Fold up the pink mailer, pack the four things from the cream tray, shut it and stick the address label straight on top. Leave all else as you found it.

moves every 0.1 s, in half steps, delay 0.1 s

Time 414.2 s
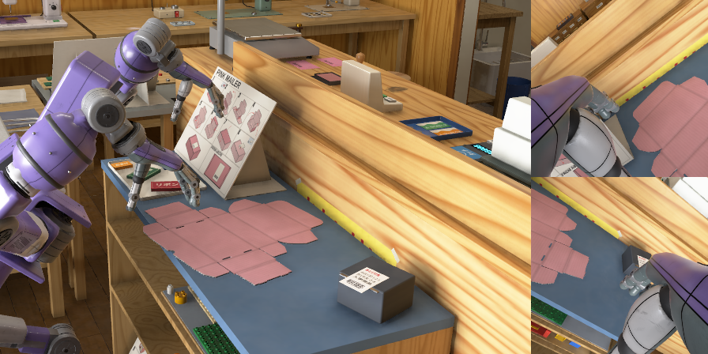C522 R456653593500600500592500538096t515488623i521606624m504606625r487607622e381652564 L463647713500600500408500462096t515512623i521394624m504394625r487393622e406645751

hold
B500498500
B500494501
B500487502
B500480504
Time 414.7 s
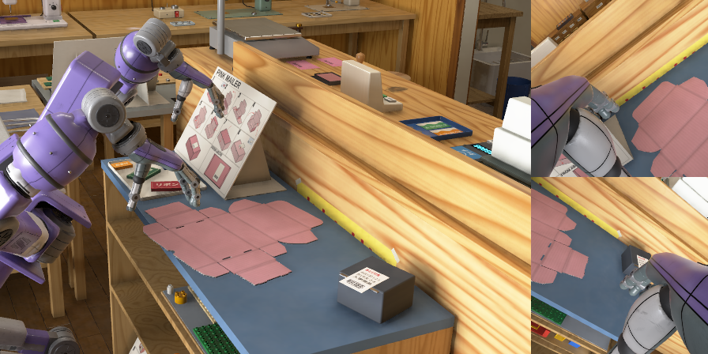C522 R457653592500600500592500539096t515488623i521606624m504606625r487607622e382652562 L464647711500600500408500461096t515512623i521394624m504394625r487393622e406645750

B499474505
B499470506
B499467506
B500464506
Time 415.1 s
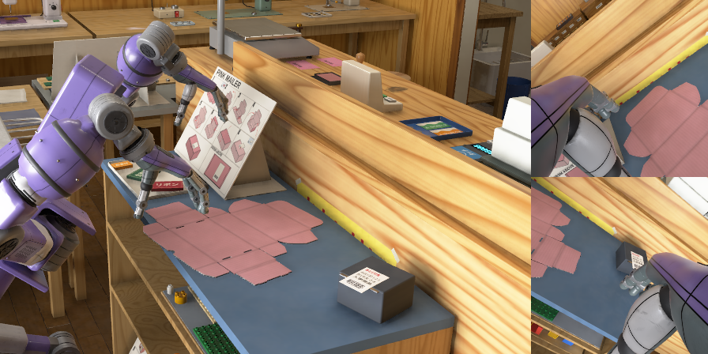C522 R462653582500600500592500540096t515488623i521606624m504606625r487607622e388652551 L468647702500600500408500460096t515512623i521394624m504394625r487393622e409645740

B500463506
B500464506
B499466506
B499469506
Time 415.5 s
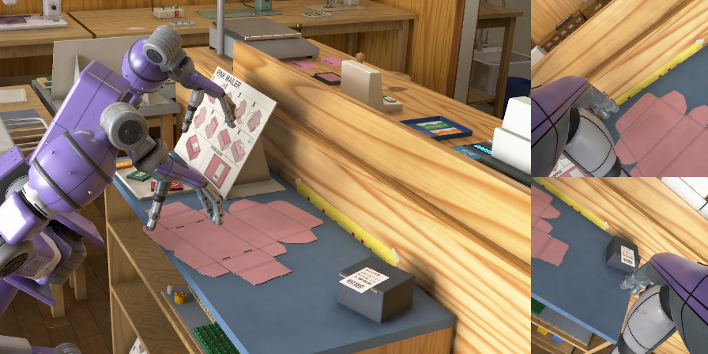C522 R470653570500600500591500542096t515488623i521606624m504606625r487607622e396652538 L473647690500600500409500458096t515512623i521394624m504394625r487393622e414645727

B500473505
B500479504
B500485503
B500491502
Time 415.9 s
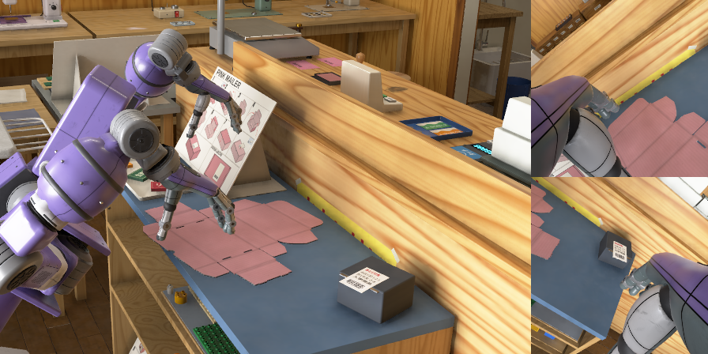C522 R475653563500600500590500543096t515488623i521606624m504606625r487607622e401652530 L476647683500600500410500457096t515512623i521394624m504394625r487393622e416645719

hold
hold
hold
hold
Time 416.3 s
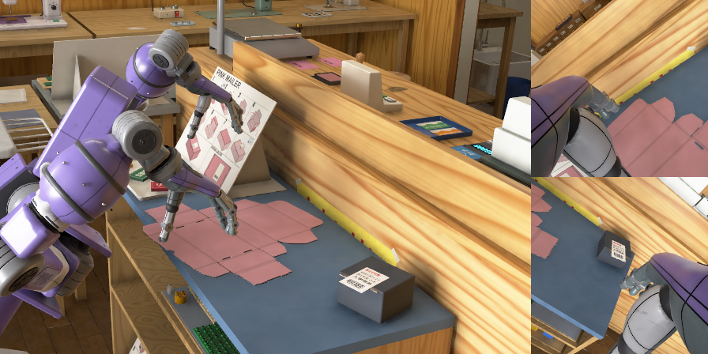C522 R475653563500600500590500543096t515488623i521606624m504606625r487607622e402652530 L476647683500600500410500457096t515512623i521394624m504394625r487393622e417645718

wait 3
L500502500
R500502500e498496496 Le500498504
Re496494492
hold
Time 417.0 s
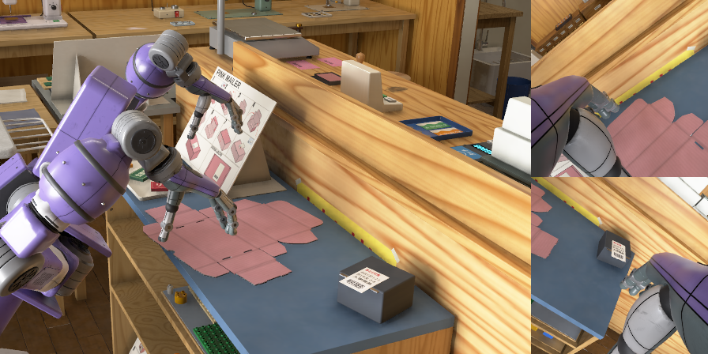C522 R475653563500600500590500543096t515488623i521606624m504606625r487607622e401651529 L476648682500600500410500457096t515512623i521394624m504394625r487393622e417644719

Re496492492 Le498492508
Re496488490 L502502502e498490510
R500500500e494486486 Le496486510
Re494486488 Le498488512
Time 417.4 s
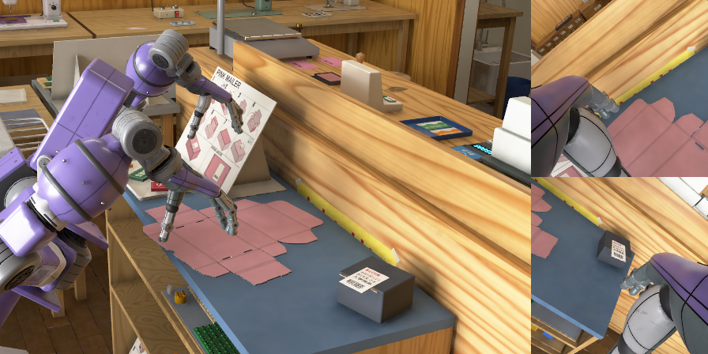C522 R475653563500600500590500543096t515488623i521606624m504606625r487607622e400649527 L476647682500600500410500457096t515512623i521394624m504394625r487393622e416642721

Re494484486 Le496486510
Re492484486 L500502500e496486510
Re492482486 Le494484512
Re492480486 Le494482512
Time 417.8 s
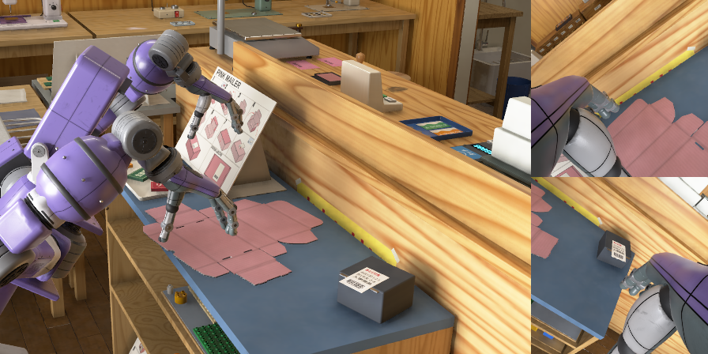C522 R475653562500600500590500543096t515488623i521606624m504606625r487607622e398646524 L476648682500600500410500457096t515512623i521394624m504394625r487393622e415639723

Re490478486 Le494480510
Re490476486 Le494480510
Re490474488 Le494480510
Re490474488 Le494480510
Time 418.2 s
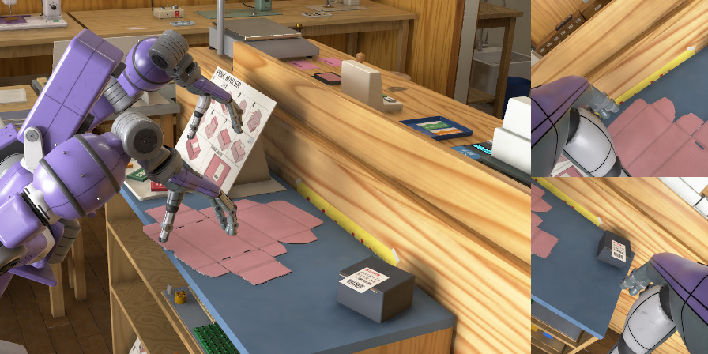C522 R475653563500600500590500543096t515488623i521606624m504606625r487607622e397642522 L476648682500600500410500457096t515512623i521394624m504394625r487393622e414636724

Re490474490 Le494480510
Re490474490 Le494480508
Re490472492 Le494480508
Re490472492 Le494480508
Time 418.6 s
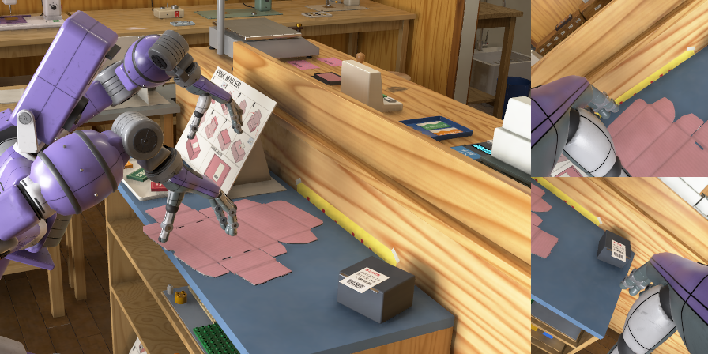C522 R475653563500600500590500543096t515488623i521606624m504606625r487607622e394636519 L476648682500600500410500457096t515512623i521394624m504394625r487393622e413631727

Re490472492 Le494482506
Re490472492 Le494480506
Re490470494 Le494480506
Re492470494 Le494480506
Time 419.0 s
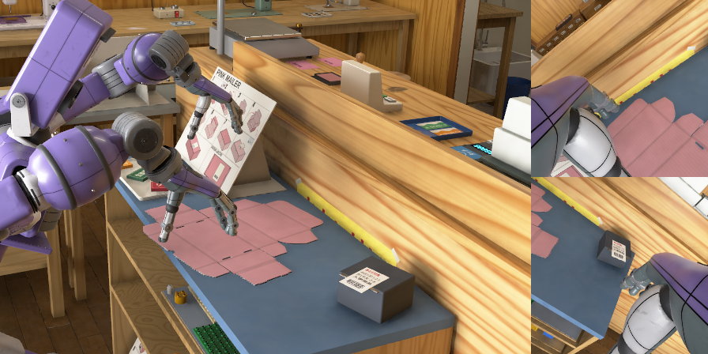C522 R475653563500600500590500543096t515488623i521606624m504606625r487607622e392630518 L476648682500600500410500457096t515512623i521394624m504394625r487393622e411627728

Re492468494 Le494480506
Re492466494 Le494478506
Re492464494 Le494478506
Re492462496 Le494476504
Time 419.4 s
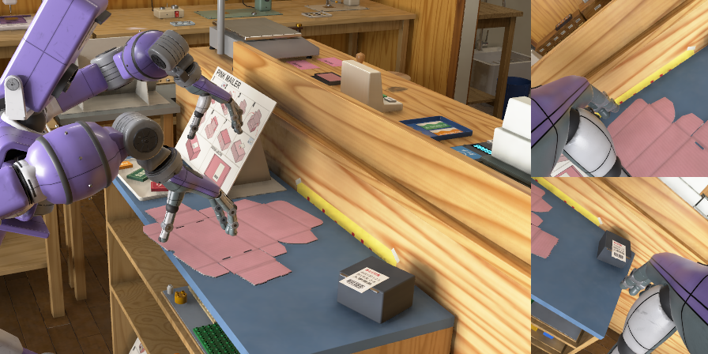C522 R475653563500600500590500543096t515488623i521606624m504606625r487607622e390623517 L476648682500600500410500457096t515512623i521394624m504394625r487393622e410622730

Re494466496 Le494478504
Re496466496 Le494478504
Re496466494 Le494478504
Re496462494 Le494476502
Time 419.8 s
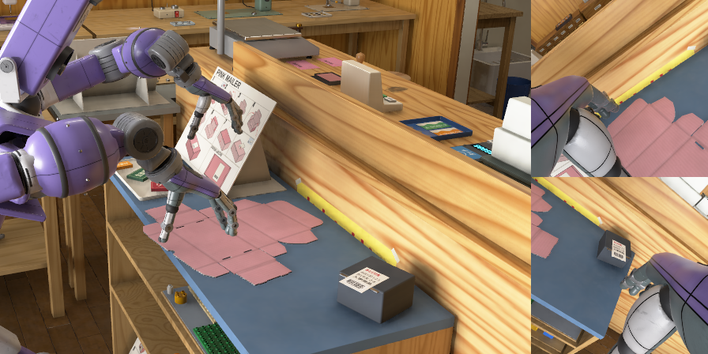C522 R475653563500600500590500543096t515488623i521606624m504606625r487607622e389616516 L476648682500600500410500457096t515512623i521394624m504394625r487393622e409618730

Re498464494 Le494476502
R500500500e500468496 Le494478502
Re500474496 L500500500e494482500
R500498500e500478498 L500498500e496484500
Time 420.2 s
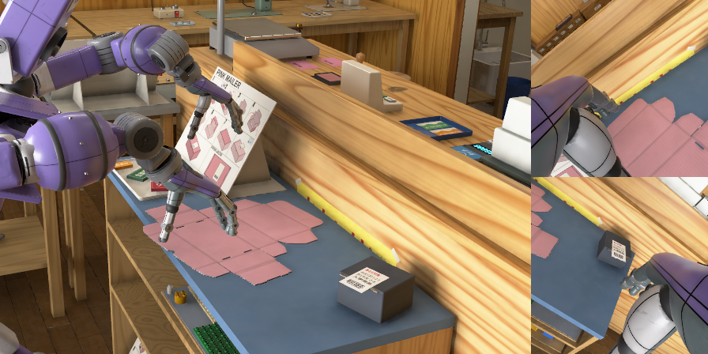C522 R475654563500600500590500543096t515488623i521606624m504606625r487607622e389609515 L476648682500600500410500457096t515512623i521394624m504394625r487393622e408613731

Re500480498 L500496500e496484500
Re500482498 Le496488500
Re500484496 Le496488500
R500498500 L500498500
